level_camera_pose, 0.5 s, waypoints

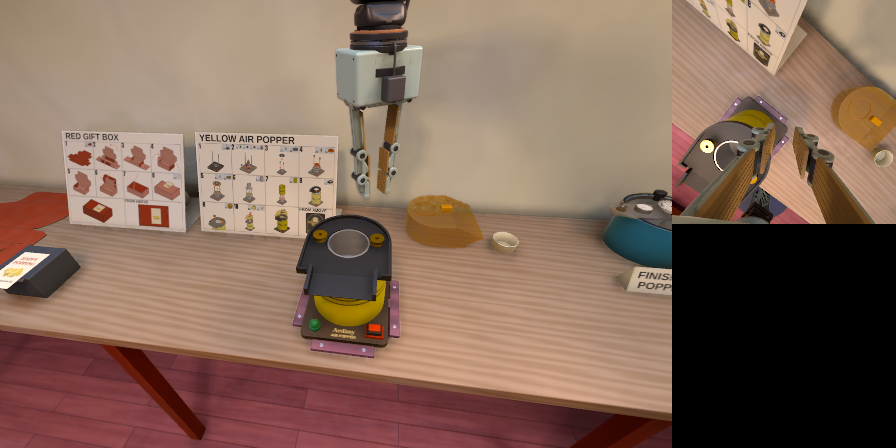R 67 320 536, 1 100 -6, 92 1 40, 33. Base. Camera 545, -2 62 78, 100 3 0
R517580384501600494592501540033 B500500500

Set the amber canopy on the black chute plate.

R541589397508600494558500581033
